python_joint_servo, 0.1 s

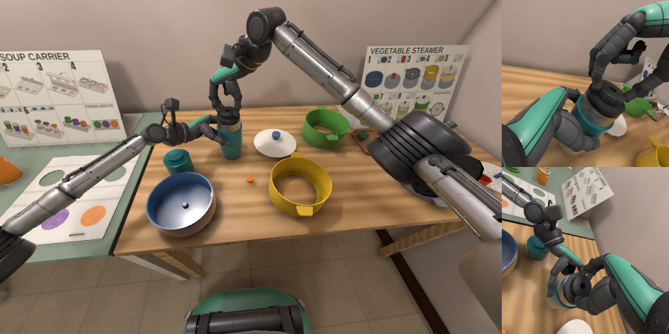R joints 86 18 -57 77 70 -77 -4, 611 21 182, 0 -2 -100, 58 81 -1, 40, tips 14 19 124, 24 73 125, 6 73 126, -10 43 56, -22 42 51. L joints 58 41 -55 89 94 -30 34, 612 23 89, -9 -88 -46, -99 10 0, 72, tips 15 -3 124, 24 -90 126, 7 -90 125, -10 -43 56, -22 -42 51. Torso joints 188. Base. Head -5 39. Camera 169 -8 448, 64 -6 -77, -8 -100 2
right.servo_j([1.503, 0.314, -0.998, 1.347, 1.222, -1.340, -0.068])
right.gripper.move(0.040)
right.move_thumb(0.014, 0.019, 0.124)
right.move_index(0.024, 0.073, 0.125)
right.move_middle(0.006, 0.073, 0.126)
right.move_ring(-0.010, 0.043, 0.056)
right.move_little(-0.022, 0.042, 0.051)
left.servo_j([1.005, 0.707, -0.955, 1.550, 1.634, -0.518, 0.594])
left.gripper.move(0.072)
left.move_thumb(0.015, -0.003, 0.124)
left.move_index(0.024, -0.090, 0.126)
left.move_middle(0.007, -0.090, 0.125)
left.move_ring(-0.010, -0.043, 0.056)
left.move_little(-0.022, -0.042, 0.051)
torso.move(0.188)
base.move(0.000, 0.000, 0.000)
head.move(-0.081, 0.680)

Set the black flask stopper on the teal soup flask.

right.servo_j([1.512, 0.318, -1.067, 1.476, 0.938, -1.411, 0.518])
right.gripper.move(0.024)
right.move_thumb(0.018, 0.045, 0.117)
right.move_index(0.022, 0.059, 0.122)
right.move_middle(0.006, 0.060, 0.121)
right.move_ring(-0.010, 0.042, 0.056)
right.move_little(-0.021, 0.042, 0.051)
left.servo_j([1.003, 0.708, -0.954, 1.551, 1.634, -0.514, 0.591])
left.gripper.move(0.057)
left.move_thumb(0.016, -0.040, 0.119)
left.move_index(0.023, -0.070, 0.125)
left.move_middle(0.006, -0.072, 0.122)
left.move_little(-0.021, -0.042, 0.051)
